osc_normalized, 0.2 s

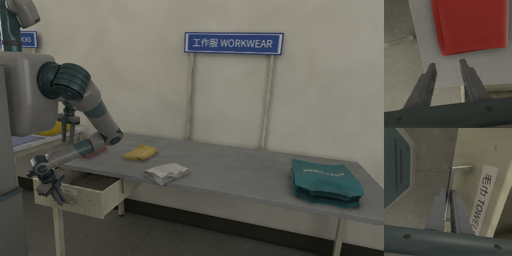R 265 27 688, 41 0 -91, 91 -1 41, 10. L 573 244 905, 0 12 -99, 0 -99 -12, 45. Base. Camera -726 -924 1375, 94 27 -22, 28 -96 5

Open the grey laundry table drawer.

[-0.103, 0.000, 0.000, 0.000, 0.000, 0.000, 1.00, 0.000, 0.000, 0.000, 0.000, 0.000, 0.000, 0.30, 0.000, 0.000, 0.000]
